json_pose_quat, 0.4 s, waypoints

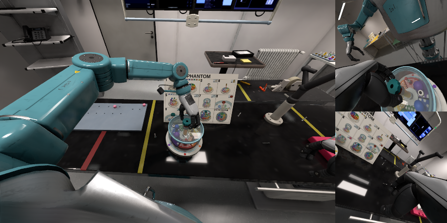R 394 -325 201, 0 1 -100, 100 0 0, 40, tips 15 19 125, 21 74 125, 4 75 125. L 443 78 161, -1 1 -100, 48 88 0, 45, tips 15 -17 125, 24 -77 126, 7 -77 126. Base. Head 23 45. Camera 104 32 562, 65 27 -71, 39 -92 0
{"right": {"position": [0.394, -0.325, 0.201], "rotation": [0.002, -0.708, -0.706, -0.002], "gripper": 0.040, "thumb": [0.015, 0.019, 0.125], "index": [0.021, 0.074, 0.125], "middle": [0.004, 0.075, 0.125]}, "left": {"position": [0.443, 0.078, 0.161], "rotation": [0.005, -0.250, -0.968, -0.002], "gripper": 0.045, "thumb": [0.015, -0.017, 0.125], "index": [0.024, -0.077, 0.126], "middle": [0.007, -0.077, 0.126]}, "base": [0.000, 0.000, 0.000], "head": [0.400, 0.788]}

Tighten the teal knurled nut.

{"right": {"position": [0.393, -0.326, 0.201]}, "left": {"position": [0.442, 0.077, 0.161], "rotation": [0.005, 0.117, -0.993, 0.001], "thumb": [0.016, -0.016, 0.125], "middle": [0.007, -0.076, 0.125]}, "head": [0.402, 0.788]}
